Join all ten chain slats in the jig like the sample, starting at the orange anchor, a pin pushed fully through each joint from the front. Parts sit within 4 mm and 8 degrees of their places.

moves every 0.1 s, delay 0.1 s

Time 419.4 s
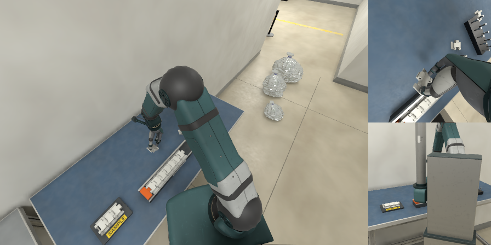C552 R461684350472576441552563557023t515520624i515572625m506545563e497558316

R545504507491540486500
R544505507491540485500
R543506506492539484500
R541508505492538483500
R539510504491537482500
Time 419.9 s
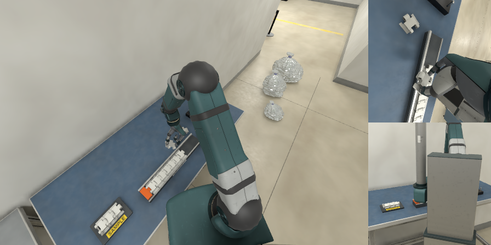C552 R482687354456578455586551502023t515520624i515572625m506545563e504560323

R537512504491536480500
R532514504492534479500
R525515504492530480500
R515515502494522483500
R507514501495515487500
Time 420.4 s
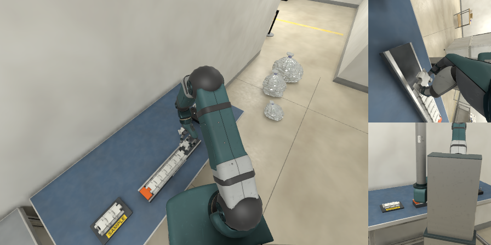C552 R500695357463588469580513441023t515520624i515572625m506545563e511572336

R502508500497507493500
hold
R500500499
R500500499501500500500
hold
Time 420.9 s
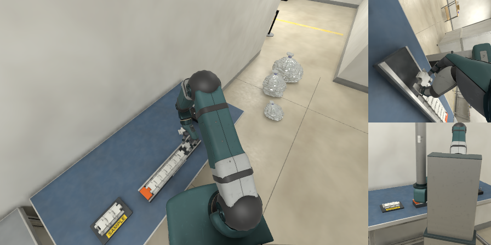C552 R501697357467589470577507436023t515520624i515572625m506545563e511575338

hold
hold
R499506500500500499500
R498512500501501499500
R498512501501501499500
R498507502
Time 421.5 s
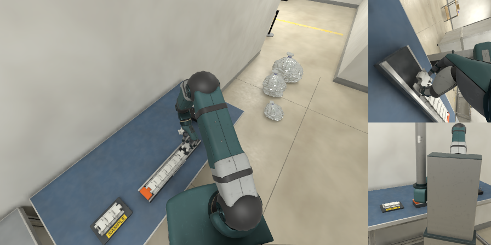C552 R501700357468590471576507436023t515520624i515572625m506545563e510578339

R498504501
R499504500
R500504499499500499500
R499503498498500499500
R497501496499500499500
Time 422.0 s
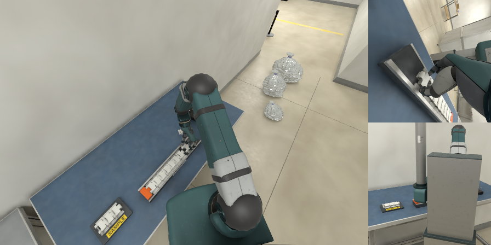C552 R500702357469590470576505435023t515520624i515572625m506545563e509580340

R496500494501500498500
R494500493503500498500
R494500492503500498500
R496500494
R498500497
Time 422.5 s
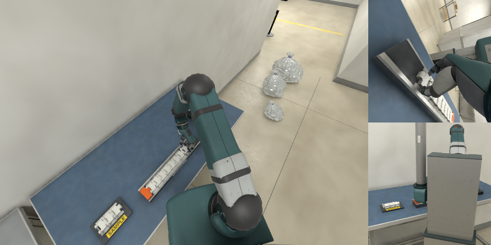C552 R497702354471592473576505435023t515520624i515572625m506545563e506578338

hold
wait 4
Rt500505499i500495499
R500500500t500501500i500500501
Rt500498500i500502500
R500498500t500496500i500504500
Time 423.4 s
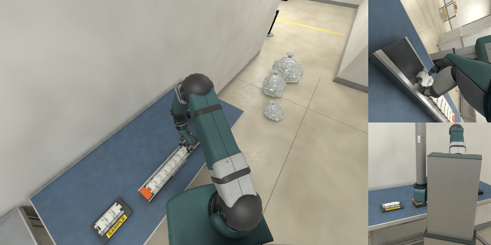C552 R497702354472592473576504436024t515520624i515574626m506545563e506578337

R500491500t500489500i500510499m500499503
R500482501501498502500t500488500m500499507
R502476507503492510500t500492500i500505500m500498507
R506474515506484519500t500499500m500500506
R510476527509478524500m500500505
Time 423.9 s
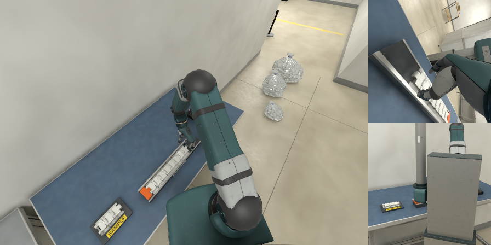C552 R498694356465590473580514442040t515509624i515584625m506543570e510569333

R512480538512473525500
R513485545514470524500
R513488549515468520500
R512490552517467517500
R512493552518466513500
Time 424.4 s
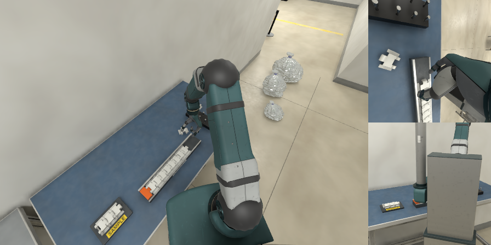C552 R503685378445577467582557496038t515510624i515583625m506544574e521564332

R512496552518465510500
R511498552519464507500
R511499552519464504500
R510500551519464501500
R510502550519464498500
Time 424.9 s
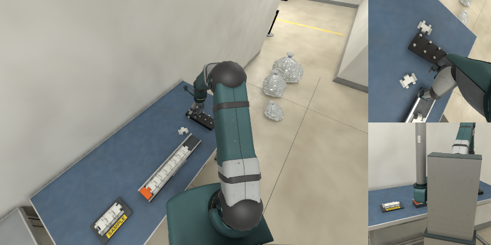C552 R510683405459582460554558562038t515510624i515583625m506544574e526570337

R509504548520464495500
R508506546520464493500
R508508545519465490500
R508511543519466488500
R507514540519467486500
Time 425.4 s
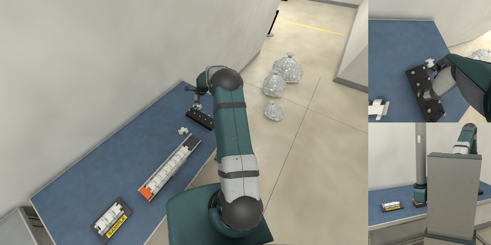C552 R517686430494596474504526596038t515510624i515583625m506544574e528580343

R506518537519467484500
R506522533519469482500
R504525526518473482500
R502526519516477483500
R500524510512483487500
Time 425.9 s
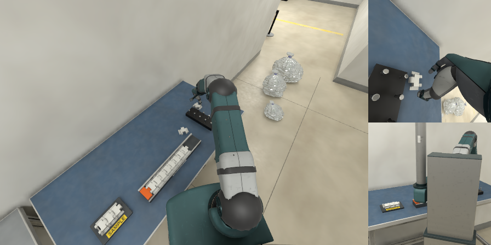C552 R521696449529595512455503589038t515510624i515583625m506544574e527593348

R499521504508488491500
R499513501504494495500
hold
hold
hold
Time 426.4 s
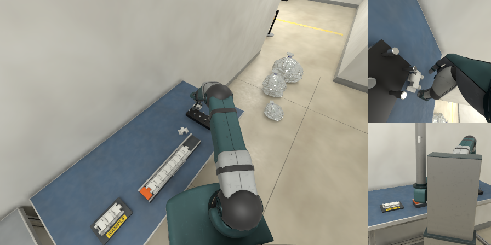C552 R522703451537589526442500582038t515510624i515583625m506544574e527597349

hold
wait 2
R502509500
R504517500501500499500
R505518499
R506514497501500499500
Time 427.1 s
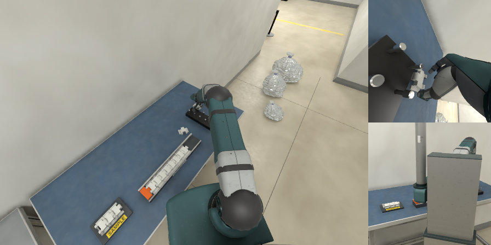C552 R523708451537589526442500582038t515510624i515583625m506544574e527601350

R508507495501500499500
R510503494501500498500
R507500497
R503500499
hold
